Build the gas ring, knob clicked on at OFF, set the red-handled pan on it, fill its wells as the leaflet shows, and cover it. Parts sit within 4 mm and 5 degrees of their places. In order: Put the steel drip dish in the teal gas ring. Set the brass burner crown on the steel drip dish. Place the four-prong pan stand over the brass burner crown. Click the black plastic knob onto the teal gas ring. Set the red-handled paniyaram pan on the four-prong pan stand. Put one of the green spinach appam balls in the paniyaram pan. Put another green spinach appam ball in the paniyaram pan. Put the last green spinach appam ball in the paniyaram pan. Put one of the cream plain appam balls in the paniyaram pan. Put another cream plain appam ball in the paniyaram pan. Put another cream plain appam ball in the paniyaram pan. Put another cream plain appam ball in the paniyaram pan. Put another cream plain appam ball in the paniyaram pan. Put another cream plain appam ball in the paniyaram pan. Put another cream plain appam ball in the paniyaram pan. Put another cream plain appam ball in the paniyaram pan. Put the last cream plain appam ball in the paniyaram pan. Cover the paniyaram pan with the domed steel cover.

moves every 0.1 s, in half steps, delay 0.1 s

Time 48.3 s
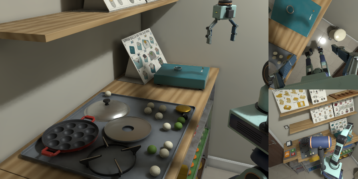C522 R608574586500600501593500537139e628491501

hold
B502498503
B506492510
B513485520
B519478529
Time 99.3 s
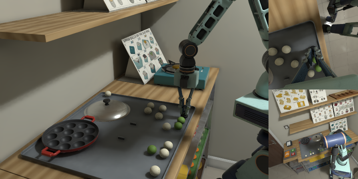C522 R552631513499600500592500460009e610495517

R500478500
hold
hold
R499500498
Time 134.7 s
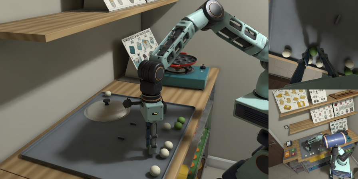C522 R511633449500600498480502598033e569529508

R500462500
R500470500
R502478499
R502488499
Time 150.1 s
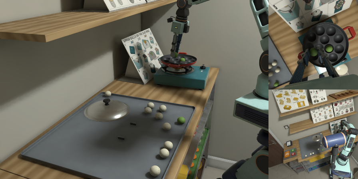C522 R556597630485598509559501581033e630508566

R509512575503508501500e492540545
R506514551
R504522526
R500530507
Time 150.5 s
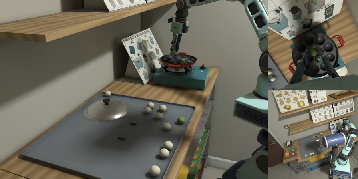C522 R557600642485598510562501578033e629515573

R498530501
R499524498
R502514499
R500510500500500500505
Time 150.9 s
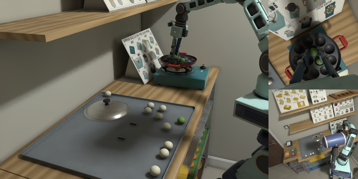C522 R557606642485598511562501579033e629516574

hold
hold
hold
hold
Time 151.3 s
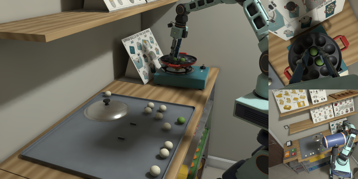C522 R557606642485598511562501578038e629517574

hold
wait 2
R502480499
R504462495
R504460491
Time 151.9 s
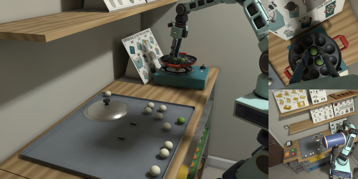C522 R557603642485598511562501578038e629515573

R501470483500498500504
R497478457499496498500
R494486426499492498500
R491490402500490500500
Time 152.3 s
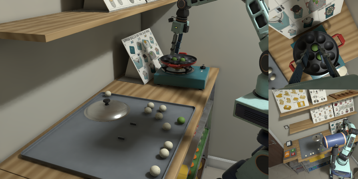C522 R557597635485598510560501580042e631509567

R493492394499488498500
R493494389498486497500
R490498389498486497500e513466445
R490502389496486498500
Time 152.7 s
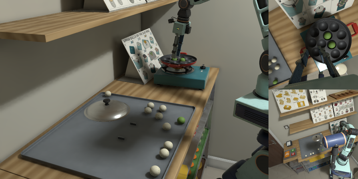C522 R556596612486599509552500585042e634499553

R493504389496484498500
R490508389496482498500
R490512389498482497500
R488518390497482495500
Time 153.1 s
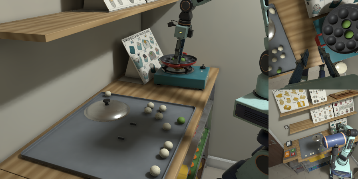C522 R554597587486599506542500591042e634494541

R489522391497482495500
R489528391495480496500
R492532397497480495500
R490534396497482495500
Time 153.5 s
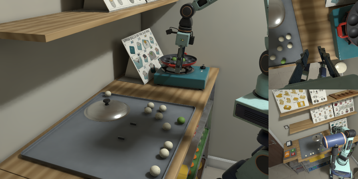C522 R552603563489599503528500596042e633492534

R488536397497482495500
R488538397497482495500
R489540399498484497500
R489540399498484497500
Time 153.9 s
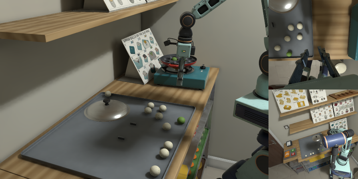C522 R550611540493600501515500599042e627492533

R487540400498486497500e457514517
R487542400499486494500
R487540402500486496500
R488532416498490497500
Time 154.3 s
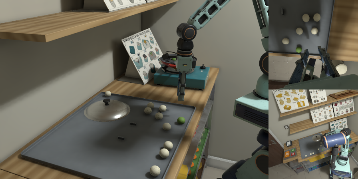C522 R548620518497600500504500600042e616496535

R490528431498492497500
R492520453
R497514469500496500500
R499508479
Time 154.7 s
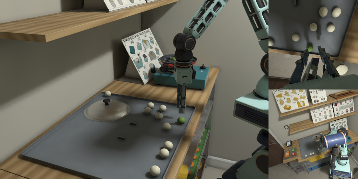C522 R546625505499600500499500600042e608499534

R499506487497498499500
R499506491
R499504494
hold
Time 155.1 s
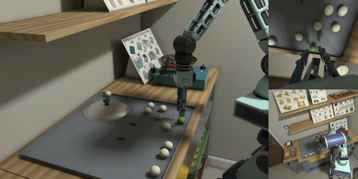C522 R546627502499600499497501600042e606500534

hold
hold
R500502500
hold
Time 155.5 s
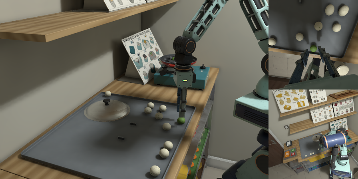C522 R546627501499600499497501600042e606500534

R500500500
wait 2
R500516500
R499532503503498501500
R498536501
